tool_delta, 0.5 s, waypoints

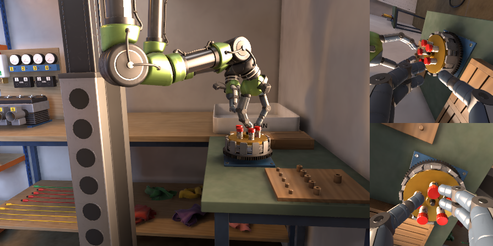R 216 179 852, 0 100 0, -95 0 -32, 21, tips 0 -19 145, 12 18 146, -12 19 146. L 196 151 1030, -2 48 -88, -14 87 48, 20, tips 0 19 146, 12 -18 146, -12 -18 147. Base. Camera 1167, -1 20 98, 100 3 0

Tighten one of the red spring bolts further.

R498502517500500500500t500500500i500500499m500500500 L501500500500500500501t500500500i500500500m500500500 B500500500
